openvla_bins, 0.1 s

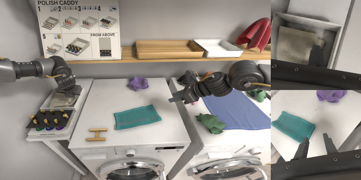R 197 39 592, -56 29 78, 58 -54 61, 40. L -401 35 730, -29 41 86, 96 14 26, 0. Base. Head -3 41. Camera 558, 0 -75 -66

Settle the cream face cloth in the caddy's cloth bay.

128 128 128 128 128 128 93 128 128 129 128 128 128 0 128 128 128 128 128
